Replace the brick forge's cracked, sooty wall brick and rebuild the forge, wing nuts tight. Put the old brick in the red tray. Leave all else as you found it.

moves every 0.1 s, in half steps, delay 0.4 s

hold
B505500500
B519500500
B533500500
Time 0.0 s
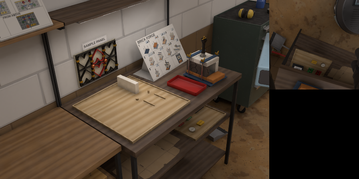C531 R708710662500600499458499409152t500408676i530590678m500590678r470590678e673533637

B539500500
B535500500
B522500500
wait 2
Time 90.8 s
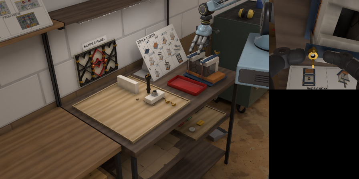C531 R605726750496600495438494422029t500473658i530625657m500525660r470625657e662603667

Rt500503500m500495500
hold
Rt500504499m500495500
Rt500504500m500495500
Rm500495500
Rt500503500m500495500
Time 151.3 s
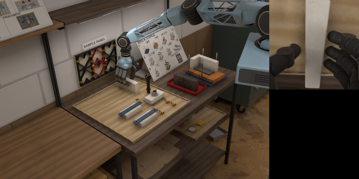C531 R473748691499600499431499428044t500464676i530531678m500531678r470531678e569626651

Rt500504500i500495500m500495500r500495500
Rt500504500i500500499m500499500r500499500
Rt500504500i500501500m500501500r500501500
Rt500504499i500497499m500497499r500497499
Rt500513496i500490498m500490497r500490497
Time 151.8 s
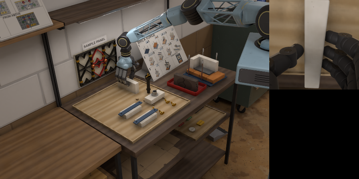C531 R473748691499600499431499428033t500469676i530525678m500525678r470525678e569626651

Rt500521491i500484495m500484495r500485495
Rt500524490i500485495m500485495r500485495
R500496500t500525490m500485495r500485495
R500482500i500486495
R502464499
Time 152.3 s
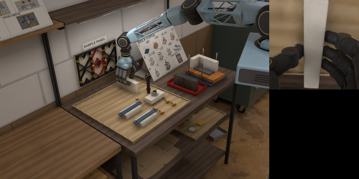C531 R473748691499600499431499428028t500472675i530523678m500523678r470523678e569626651

R507442492
R516424484e536436528
R531412473e554420534
R544406464
R555406464
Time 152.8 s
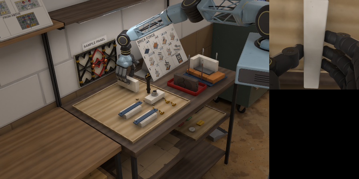C531 R473743690499600500431499428026t500473675i530522678m500522678r470522678e570623652

R564408470e572414526
R571414483497502499500e579422522
R578418495e582428518
R583422503e583430512
R586426509e583434508
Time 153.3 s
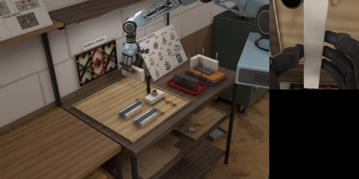C531 R484720682499600501431500428026t500473675i530522678m500522678r470522678e584600660

R589432518497502499500e586444506
R593436525e584450502
R593442530499502498500e584454498
R594444531499502498500e585458495
R594448536499504498500e583462492
